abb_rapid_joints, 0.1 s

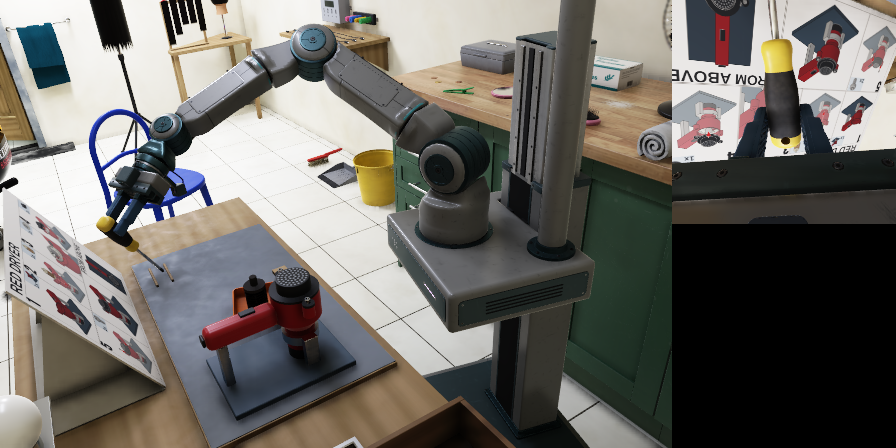R joints 55 56 60 87 12 29 -77, 738 -64 178, 60 59 -54, -70 72 0, 31. Torso joints 481. Base. Camera 514 949 647, -18 -86 -48, -96 25 -9
MoveAbsJ [55.0,55.7,59.9,86.5,11.8,28.6,-76.7], vmax, fine, tool0;
g_MoveTo 31.2;
Set_torso [480.7];
Set_base [0.0,0.0,0.0];

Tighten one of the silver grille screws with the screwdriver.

MoveAbsJ [55.0,55.5,59.8,86.5,11.9,28.6,-76.5], vmax, fine, tool0;
g_MoveTo 0.0;
